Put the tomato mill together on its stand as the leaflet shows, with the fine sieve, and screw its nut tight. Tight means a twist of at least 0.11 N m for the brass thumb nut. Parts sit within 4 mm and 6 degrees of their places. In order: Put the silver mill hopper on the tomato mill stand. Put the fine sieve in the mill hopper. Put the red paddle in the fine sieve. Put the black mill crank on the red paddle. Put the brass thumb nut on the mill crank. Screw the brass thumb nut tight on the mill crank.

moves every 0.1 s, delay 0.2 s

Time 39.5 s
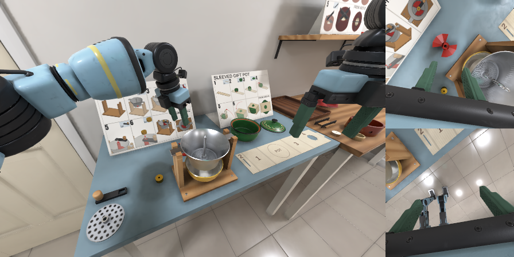C535 R572543309500600499600500499110e624520263 L487562356521597515571496430048e425522293 E500534

L495520509508525490500
L497518507507520491500
L499516506505515493500
L501512504503510496500
L502508503502505498500
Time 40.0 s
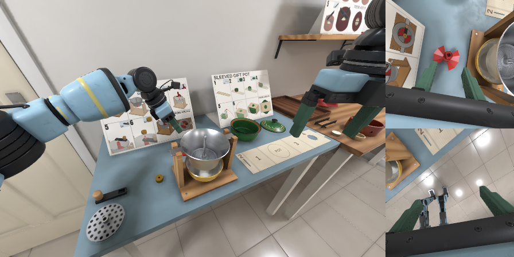C535 R572543309500600499600500499110e624520263 L485573361545588514532499405048e413537294 E500534

L502505501
hold
hold
hold
L502505501
L504511502e504502502
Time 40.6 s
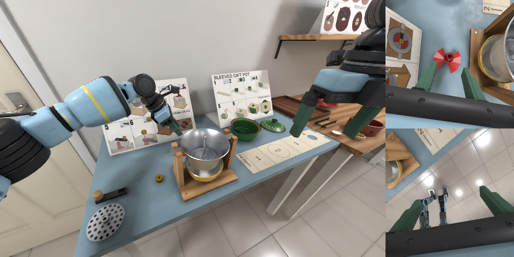C535 R572543309500600499600500499110e624520263 L485576362548587513526500403048e413541294 E500534

L509520503e507506502
L512525505e511510503
L514527505
L513525504
L510518502
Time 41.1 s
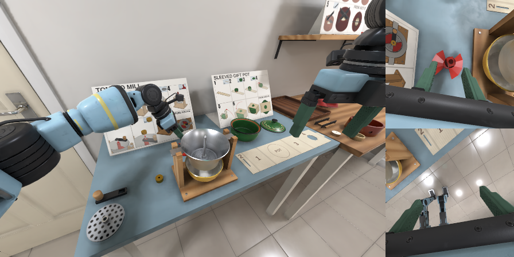C535 R572543309500600499600500499110e624520263 L490585364548587513526500403048e416543295 E500534

L506511501
L503506501
hold
hold
L500499500500501500500
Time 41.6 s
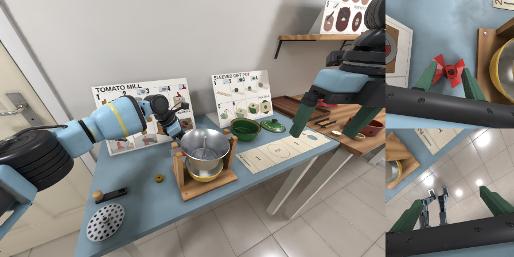C535 R572543309500600499600500499110e624521263 L494593365548587513526500403048e421548296 E500534

hold
L500500500500500500500
L500500500
hold
L500500500500500500460
L500500500500500500460
L500500500500500500460
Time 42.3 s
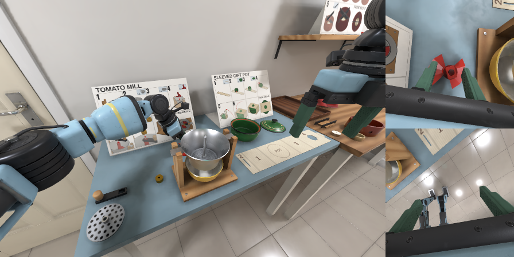C535 R572543309500600499600500499110e624521263 L494593365548587513525500403048e421548296 E500534

hold
hold
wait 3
L500494500
L500487500
L500476500500501500500
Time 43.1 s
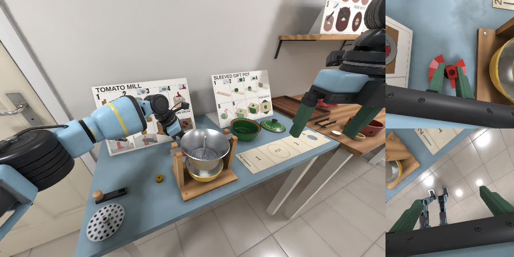C535 R572543309500600499600500499110e624521263 L494593365548587513525500403021e421548296 E500534

L500466500500503500500
L500456500500505500500e509476501
L500450499500506500500e511472500
L501448499500506500500e516472500
L501448499500506500500e519474498
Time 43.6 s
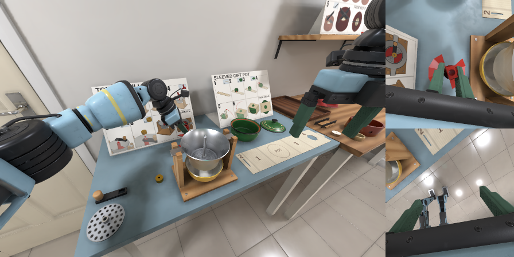C535 R572544309500600499600500499110e624521263 L494578365549586511521500402021e423541296 E500534

L502448497500507500500e522472496
L503450493500507500500
L508455483500507501500
L514463472500508500500
L520479462500508500500
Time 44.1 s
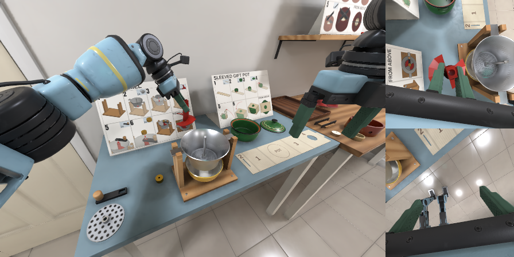C535 R572544309500600499600500499110e624521263 L494550363550586505509500400021e433526295 E500534

L522492456500507500500e478498498
L522498455500507499500e479499498
L521500457499506499500
L517503464499505500500
L513506473499504500500
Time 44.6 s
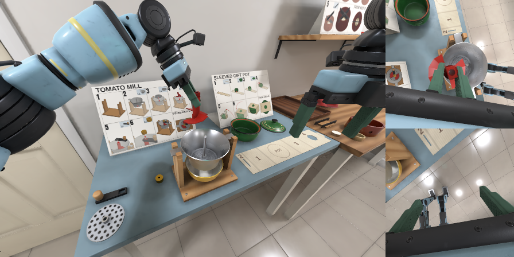C535 R572543309500600499600500499110e624521263 L504539343550587499495501400021e427521293 E500534

L508508485
L503509494
hold
L500502500
hold
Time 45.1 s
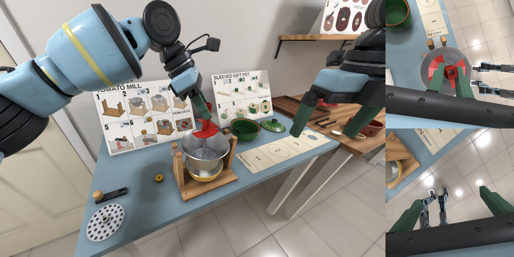C535 R572543309500600499600500499110e624520263 L510542331550587495490500401021e423523293 E500534

hold
L500501500
L500503500
L500505500
L499506500
L499506500
L500506500
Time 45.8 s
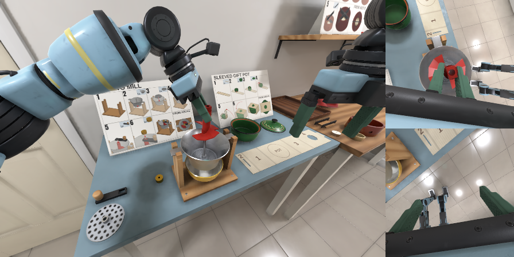C535 R572543309500600499600500499110e624520263 L510544331550587495490500401021e423524294 E500534

L500506500
L500505500
L500505500
L500505500
L500506500e497499499
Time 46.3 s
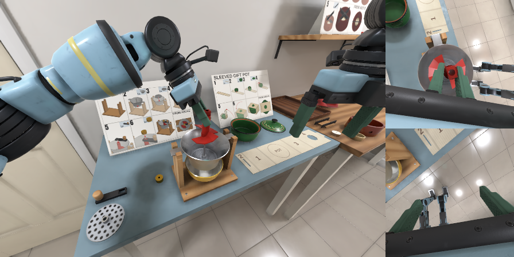C535 R572543309500600499600500499110e624520263 L510547331550587495490500401021e422526294 E500534

L500506500e497499499
L500505500
L500505500
L500506500
hold
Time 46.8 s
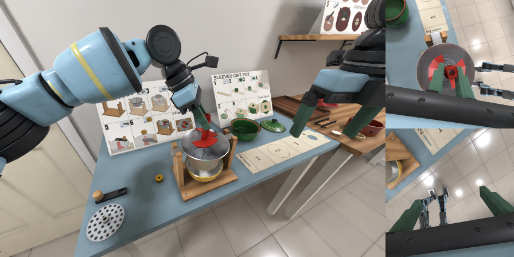C535 R572543309500600499600500499110e624520263 L510550331550587495490500401021e421527294 E500534

hold
hold
L500504500
L500510500
L499517500
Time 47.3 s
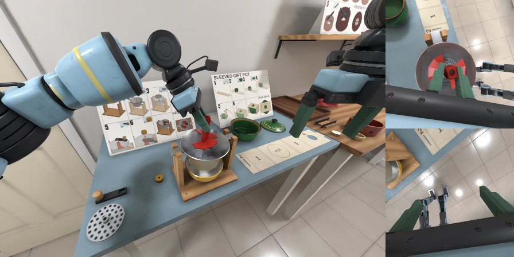C535 R572543309500600499600500499110e624521263 L510552331550587495490500400021e421528294 E500534

L499522499
L500523499
L500521500
L500516500
L500512500
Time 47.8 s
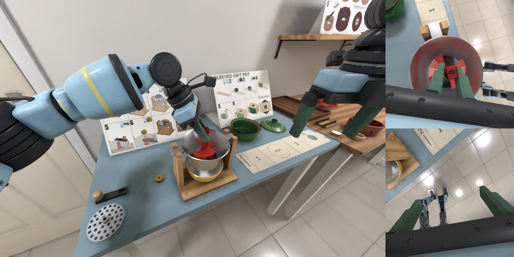C535 R572543309500600499600500499110e624521263 L510562331550587495490500400021e419533295 E500534

L500509500
L500509500
L500508500e499500500
L500507500
hold
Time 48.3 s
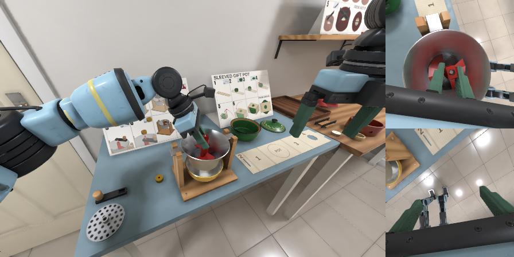C535 R572543309500600499600500499110e624521263 L510568331550587495490500400021e418537295 E500534

hold
hold
L500500500500500500517
hold
hold
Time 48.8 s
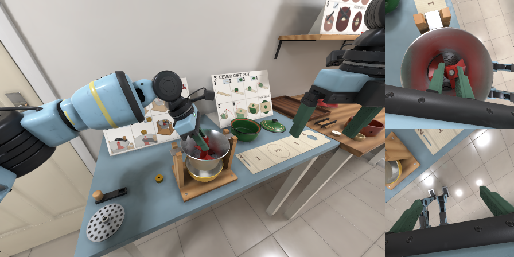C535 R572543309500600499600500499110e624521263 L510570331550587495490500400023e417537295 E500534

hold
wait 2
L500494500
L499486499500501500500
L494475498500503500500
L485469496500506501510
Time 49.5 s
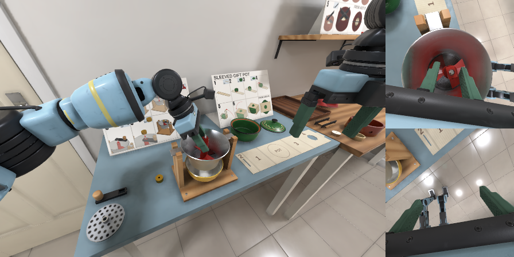C535 R572543309500600499600500499110e624521263 L510568331550587495490500401038e418537295 E500534

L469472493501511502500
L455483489501517502500e475495492
L447494487501520503500e470498490
L445502486501521503500e468505489
L445507486501521503500e469508488
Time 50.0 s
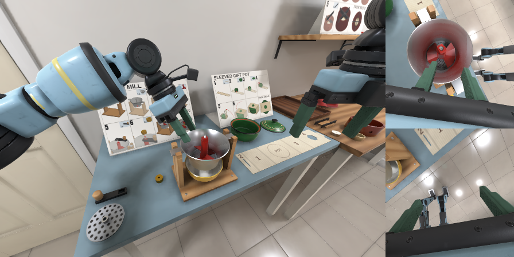C535 R572543309500600499600500499110e624520263 L495556327546588487470501405048e411532293 E500534

L445510486501522503500e470508487
L444513486501522503500e471509486
Re500501500 L445515487502522503500e472510485
L446519488502522503500e473512484
L447523488502522503500e474511483
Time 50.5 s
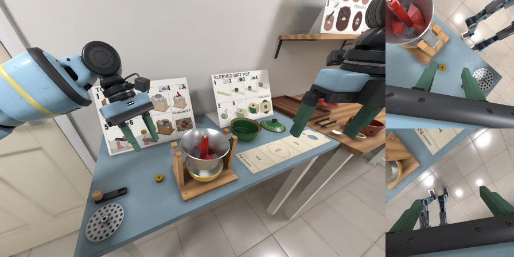C535 R572543309500600499600500499110e624520263 L465560320533590473435501424048e395535286 E500534

Re501497499 L449528488502522503500e473505482
L453529490503521502500e476503480
L458530491503520502500
L463531491502518502500
L471525493502514502500
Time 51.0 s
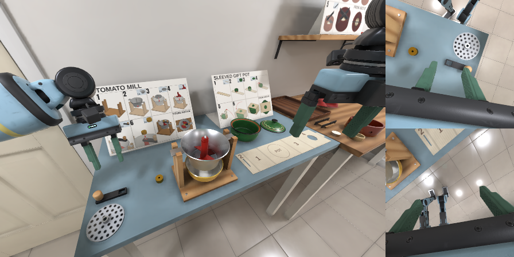C535 R572543309500600500600500499110e624520263 L438574314517593468411501455048e380540276 E500534

L479521494501510501500
L488515496501506501500
L494511497501503500500
L498506498500501500500
hold
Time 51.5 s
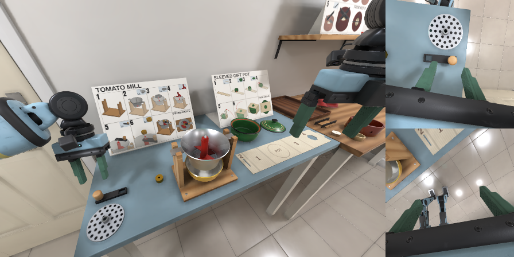C535 R572543309500600499600500499110e624520263 L426585311509594467403500474048e373545269 E500534

hold
hold
L500504499
L499509497
L498517495
L498523493e495504494
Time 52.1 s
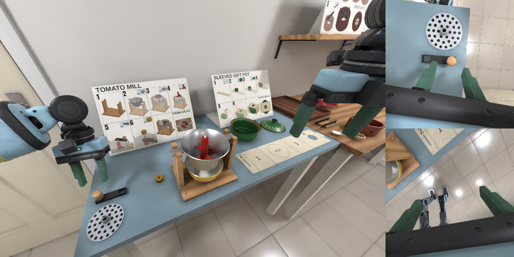C535 R572543309500600499600500499110e624520263 L425587310509594467403500475048e373546269 E500534

L500525492e496506495
L501522492e496509494
L502516494e498505497
L501510497e499503498
hold
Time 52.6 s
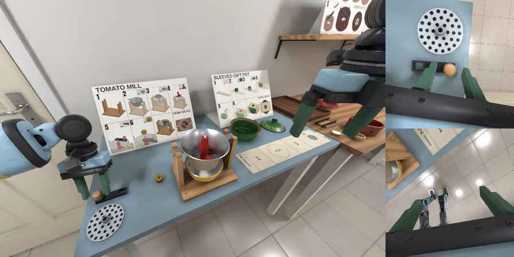C535 R572543309500600500600500499110e624520263 L425599306509594467403500475048e371550266 E500534

L500501499
hold
hold
L500500500500500500460
L500500500500500500460
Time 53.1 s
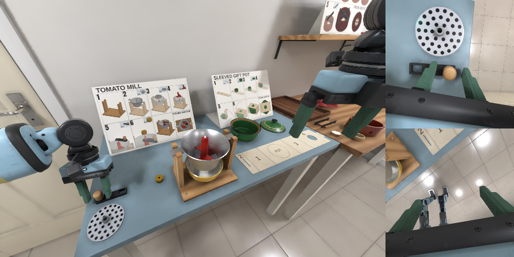C535 R572544309500600499600500499110e624520263 L425601306509594467403500475048e370551265 E500534

L500500500500500500460
L500500500500500500472
hold
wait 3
L500494501
L502488501500498500500
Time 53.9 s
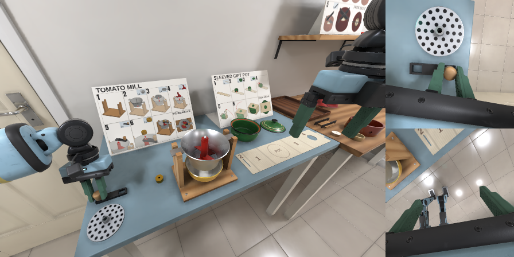C535 R572544309500600499600500499110e624520263 L425601306509594467403500475022e370551265 E500534

L508481502500492500500
L514476504500486500500
L521470506500480500500
L526468508500474500500e506486508
L529468509500470500500e505485506
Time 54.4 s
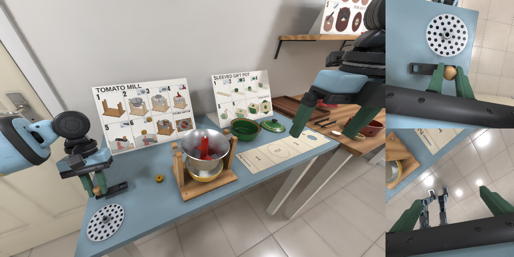C535 R572544309500600499600500499110e624520263 L429594307512594468407500464022e371549266 E500534

L530469510500468500500e506488507
L530469511500467499500e507485507
L530471510499467499500
L532470511500467499500
L533474511500467500500
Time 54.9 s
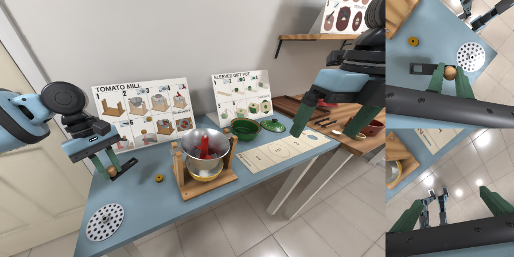C535 R572543309500600499600500499110e624520263 L442578311525594478435500424022e375541270 E500534

L534475513500467500500
L535477513500467500500e519479513
L536480513500467500500
L537481513500467499500
L537483513500467499500
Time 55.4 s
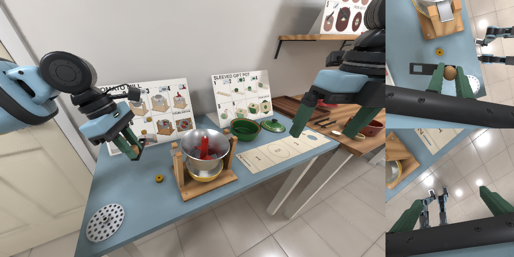C535 R572544309500600499600500499110e624521263 L460563317534594497491500400022e382532277 E500534

L536485513500467500500
L536487513500467500500e535475513
L537488513500467500500e539475512
L538488513500467500500e543475510
L538490513500467500500e547477508
